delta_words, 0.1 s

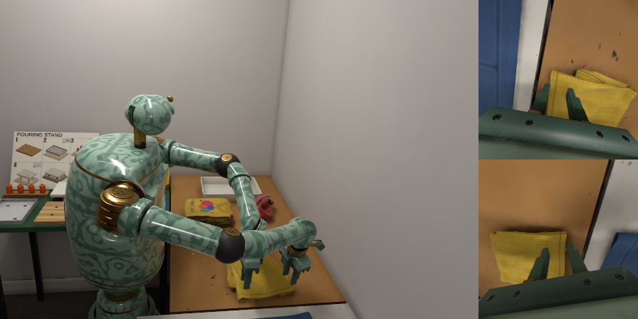R 228 806 1084, -5 98 19, 50 19 -85, 35. L 76 809 1050, -4 100 3, -19 -4 98, 32. Base. Camera 878, 2 34 94, 100 -7 0

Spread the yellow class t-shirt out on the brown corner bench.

R left 2 down 3 near 2 cw 6 tipleft 1 L right 3 down 2 near 5 ccw 1 B500500500
